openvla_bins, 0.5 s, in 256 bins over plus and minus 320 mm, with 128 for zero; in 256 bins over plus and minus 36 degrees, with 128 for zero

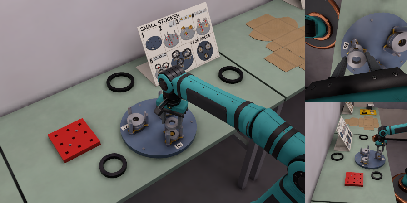R 75 84 1319, 2 72 69, -91 -28 32, 55. Camera 1899, -2 -72 -69

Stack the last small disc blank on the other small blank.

128 140 140 128 128 128 104
